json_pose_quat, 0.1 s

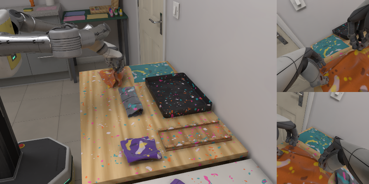R 638 -55 882, 2 17 -99, 100 2 3, 0, tips 18 46 133, 25 57 136, 7 59 135, -11 54 131. L 635 91 858, 5 -17 -98, -100 -2 -4, 36, tips 14 -25 134, 25 -77 135, 7 -77 135, -11 -78 131. Base. Camera 528 -1284 1427, 16 86 -49, 98 -20 -4
{"right": {"position": [0.638, -0.055, 0.882], "rotation": [0.051, -0.698, -0.711, -0.069], "gripper": 0.000, "thumb": [0.018, 0.046, 0.133], "index": [0.025, 0.057, 0.136], "middle": [0.007, 0.059, 0.135], "ring": [-0.011, 0.054, 0.131]}, "left": {"position": [0.635, 0.091, 0.858], "rotation": [0.045, 0.710, -0.699, 0.077], "gripper": 0.036, "thumb": [0.014, -0.025, 0.134], "index": [0.025, -0.077, 0.135], "middle": [0.007, -0.077, 0.135], "ring": [-0.011, -0.078, 0.131]}, "base": [0.000, 0.000, 0.000]}

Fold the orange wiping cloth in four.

{"right": {"thumb": [0.018, 0.051, 0.132], "index": [0.023, 0.052, 0.133], "ring": [-0.011, 0.054, 0.132]}, "left": {"position": [0.636, 0.089, 0.853], "rotation": [0.051, 0.707, -0.701, 0.080], "gripper": 0.040, "thumb": [0.014, -0.023, 0.134], "index": [0.025, -0.079, 0.135], "middle": [0.007, -0.078, 0.135], "ring": [-0.011, -0.079, 0.131]}}
